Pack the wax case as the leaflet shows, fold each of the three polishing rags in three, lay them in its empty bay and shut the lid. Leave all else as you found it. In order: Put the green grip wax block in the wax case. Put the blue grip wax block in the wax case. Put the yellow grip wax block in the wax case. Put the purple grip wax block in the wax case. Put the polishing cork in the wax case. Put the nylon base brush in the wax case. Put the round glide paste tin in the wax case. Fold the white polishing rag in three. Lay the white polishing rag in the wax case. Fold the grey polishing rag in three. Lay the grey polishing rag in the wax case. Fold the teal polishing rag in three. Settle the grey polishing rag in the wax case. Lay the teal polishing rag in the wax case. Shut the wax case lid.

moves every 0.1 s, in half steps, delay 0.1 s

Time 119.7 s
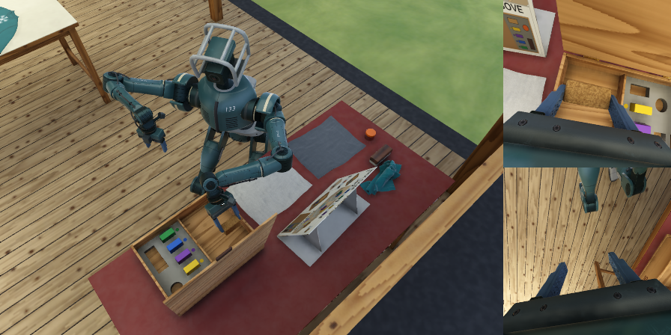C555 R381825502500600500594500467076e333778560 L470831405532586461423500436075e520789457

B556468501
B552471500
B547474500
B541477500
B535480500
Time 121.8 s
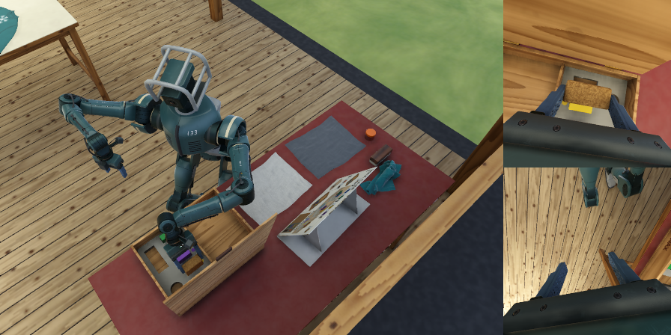C555 R345825471500600500594500467076e297778529 L439841368532586461424500435075e487795425

L517566478
L511558487
L506542494
L503528497
L501514498
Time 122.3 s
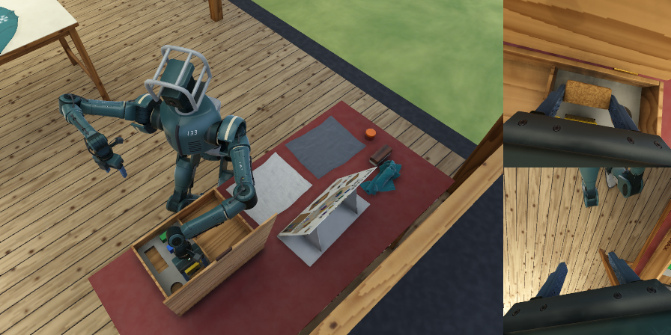C555 R345825471500600500594500467076e297778529 L442855363532586461423500436075e487801424

hold
hold
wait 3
L502498501
hold
hold
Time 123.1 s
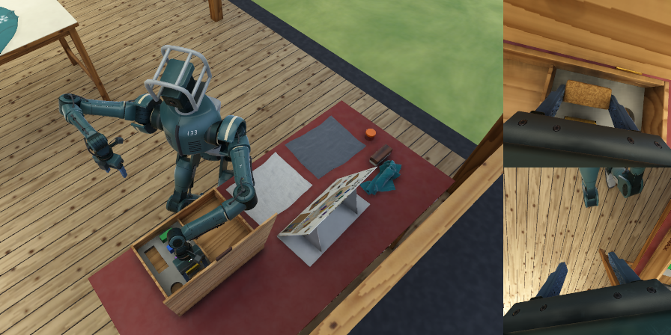C555 R345825471500600500594500467076e297778529 L442857363532586461423500436075e488801424

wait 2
L500502500
L500504500
L500508500
L500508500
L500508500
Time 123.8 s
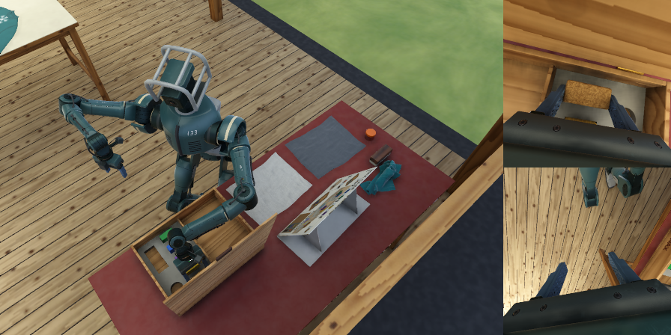C555 R345825471500600500594500467076e297778529 L442858363532586461423500436075e488802424

L500508500
L500510500
L500510500
L500508500
L500508500
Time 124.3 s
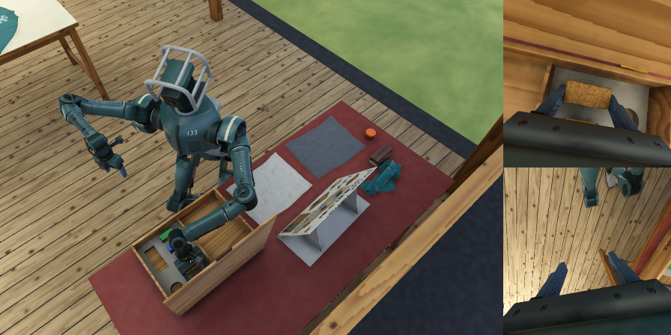C555 R345825471500600500594500467076e297778529 L442860363532586461423500436075e487803424

L500508500
L500510500
L500508500
L500508500
L500508500
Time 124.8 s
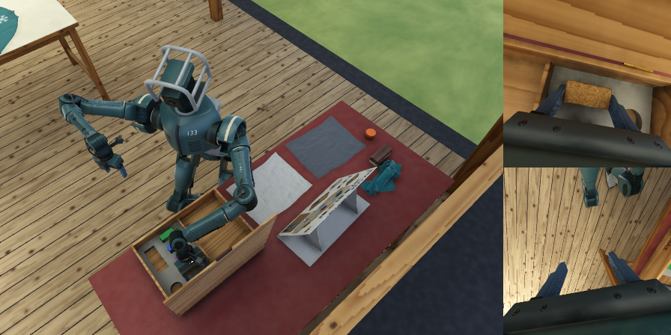C555 R345825471500600500594500467076e297778529 L442862363532586461423500436075e487804424

L500508500
L499508502
L499510502
L500500500
hold
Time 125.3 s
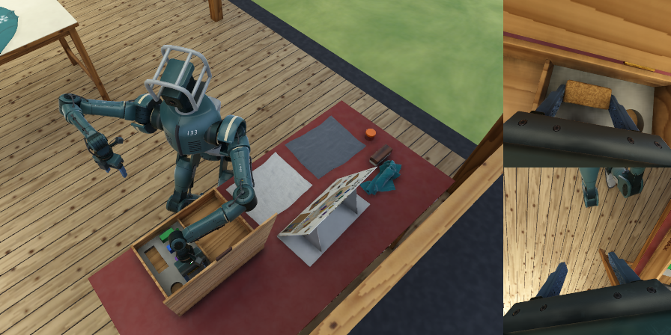C555 R345825471500600500594500467076e297778529 L442863363533586461423500436075e487804424

hold
hold
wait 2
L499500502500500500511
hold
hold
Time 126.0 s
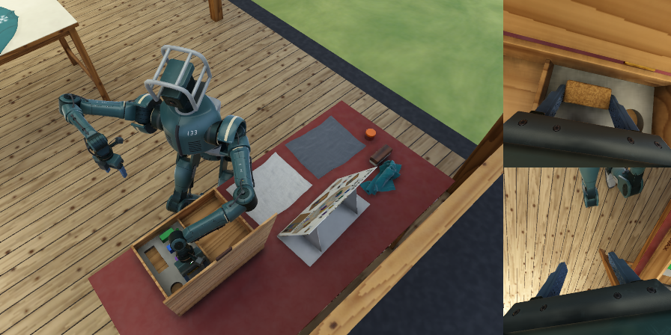C555 R345825471500600500594500467076e297778529 L442863364532586461423500436085e487804424

hold
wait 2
L496484505
L489462513502498501500
L482438524
L480428536502498501497
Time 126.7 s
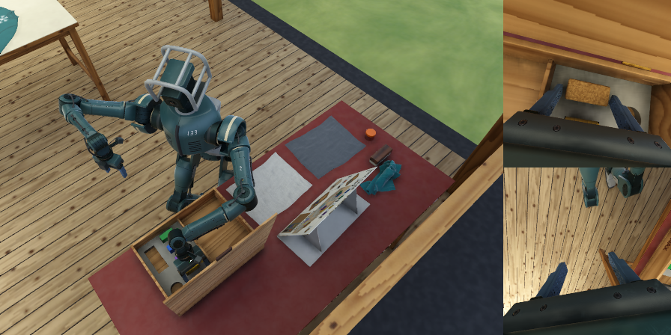C555 R345825471500600500594500467076e297778529 L442859365532587462423500436086e487803424

L486434552508492509500
L490446566515486517496
L494456578519482521496
L495462582519482521500
L497462583520482523497e538480512
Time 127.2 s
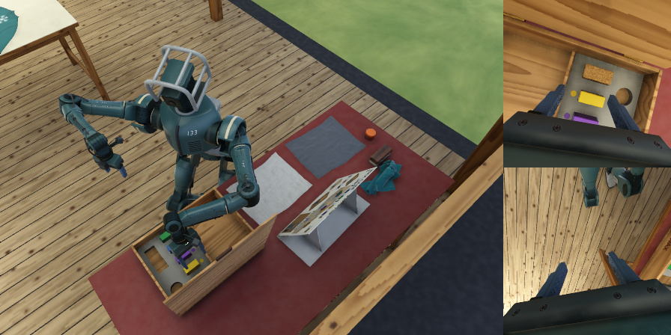C555 R345825471500600500594500467076e297778529 L438844379526592472429498429079e491797425

L496460585520480523500e538472514
L495460584520480523497e534478513
L493462582521480521500e534488513
L496466574519482521500
L497472562515486517497
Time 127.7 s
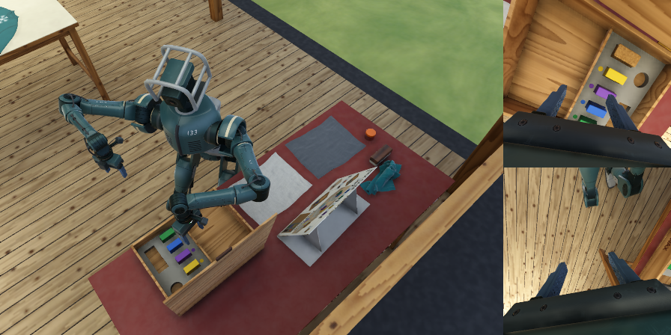C555 R345825471500600500594500467076e297777529 L436833401510599491443498418073e501792428

L496478545513490512500
L497484530510492507500
L497492516505496504500
hold
hold
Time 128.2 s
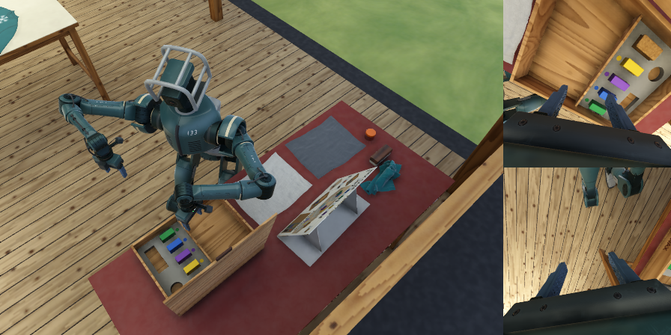C555 R345825471500600500594500467076e297778529 L435828411500600500450500413070e505791430

hold
hold
hold
L500502500
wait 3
B500501502
B498502508
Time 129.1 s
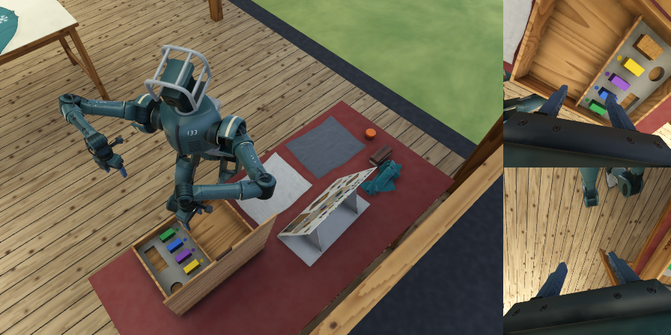C555 R345825471500600500594500467076e297778529 L435828411500600501450501413070e505792430

B496505516
B494507525
B493510534
B491512543
B489514550
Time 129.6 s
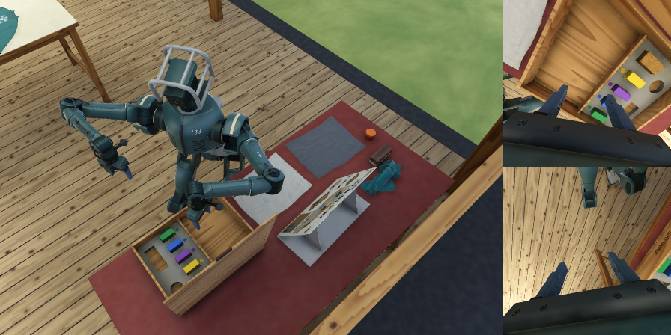C555 R352825467500600500596500473076e300778521 L447828413500600501456501410070e515792437

B487516556
L500500500 B486518563
B485519569
B483520574
B482522578
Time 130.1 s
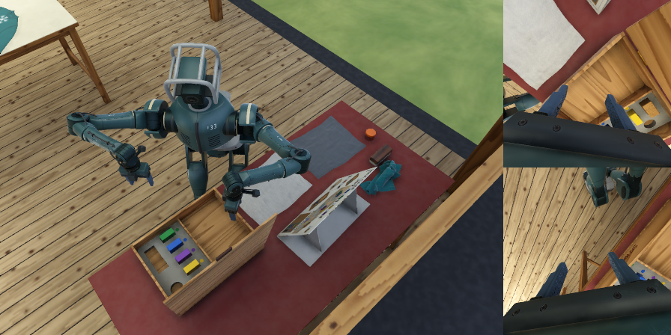C555 R378825456500600500600500494076e316778498 L482828424500600501476500403070e544792462

B481523582
B481523584
B480523585
B480523585
B481523584
